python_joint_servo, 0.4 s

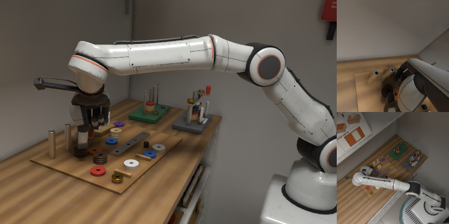R joints -38 42 56 -67 97 62, 700 333 907, 0 0 -100, 67 -74 0, 24, tips 24 35 154, 24 99 157, 9 62 105, -14 57 94, -30 55 85. Torso joints 363. Base. Camera 168 930 1276, 39 -87 -31, -90 -43 9
arm.servo_j([-0.663, 0.733, 0.982, -1.169, 1.695, 1.083])
arm.gripper.move(0.024)
arm.move_thumb(0.024, 0.035, 0.154)
arm.move_index(0.024, 0.099, 0.157)
arm.move_middle(0.009, 0.062, 0.105)
arm.move_ring(-0.014, 0.057, 0.094)
arm.move_little(-0.030, 0.055, 0.085)
torso.move(0.363)
base.move(0.000, 0.000, 0.000)

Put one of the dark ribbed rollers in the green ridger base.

arm.servo_j([-0.667, 0.734, 1.008, -1.161, 1.671, 1.113])
arm.move_ring(-0.014, 0.057, 0.093)
